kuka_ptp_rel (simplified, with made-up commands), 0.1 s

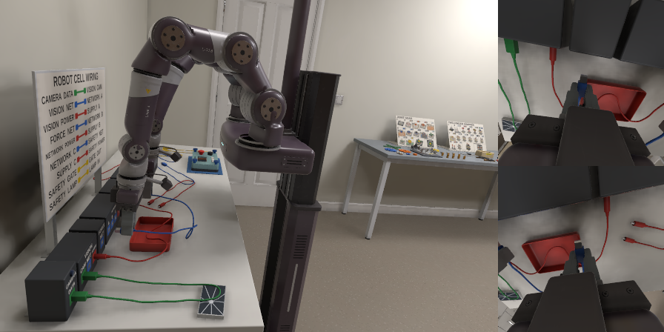R joints -42 44 27 82 -1 26 42, 378 95 912, 0 0 -100, 0 -100 0, 15. L joints 14 36 38 97 9 6 -22, 398 268 881, 6 0 -100, 0 -100 0, 15. Torso joints 807. Base. Camera 236 1050 1322, -17 -94 -29, -98 14 12

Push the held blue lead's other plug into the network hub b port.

R: PTP_REL {A1 0.00, A2 0.15, A3 -0.02, A4 -0.15, A5 0.00, A6 0.02, A7 0.00}
R: GRIP(0.0)
L: PTP_REL {A1 -0.18, A2 1.86, A3 0.02, A4 -1.78, A5 0.19, A6 -0.11, A7 -0.01}
L: GRIP(0.0)
